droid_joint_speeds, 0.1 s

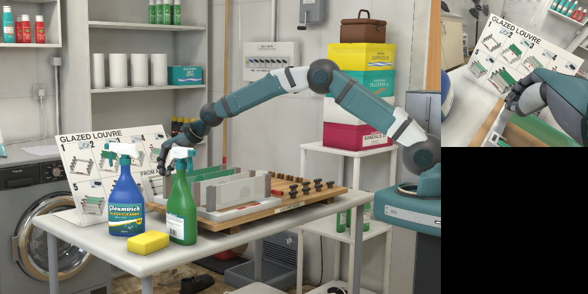R joints 66 48 68 20 28, 392 -681 154, 33 -5 -94, 2 -100 6, 8, tips 16 35 124, 21 59 125, 5 58 125. Torso joints 606. Base. Camera 1458 644 520, -69 -70 -17, -71 70 1

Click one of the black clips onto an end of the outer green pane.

[0.00, 0.00, 0.00, 0.00, 0.00, 1.00, -0.005, -0.071, 0.020, 0.000, 0.046, 0.011, 0.000, 0.030, 0.010, 0.000, 0.000, 0.000, 0.00]
